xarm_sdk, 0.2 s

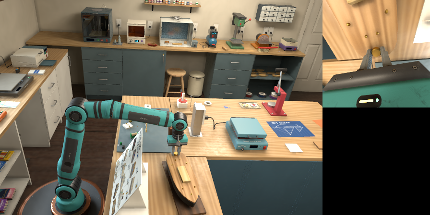R 729 -33 106, 0 0 -100, -99 -15 0, 25. Base. Camera 536 -1240 1127, 6 86 -51, 100 -4 6
arm.set_servo_cartesian([729.4, -32.7, 106.5, 179.8, -0.1, -81.5])
arm.set_gripper_position(194)
base.move(0.0, 0.0, 0.0)

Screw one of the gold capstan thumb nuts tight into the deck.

arm.set_servo_cartesian([729.4, -32.9, 106.2, 179.8, -0.1, -116.2])
arm.set_gripper_position(156)
base.move(0.0, 0.2, 0.0)
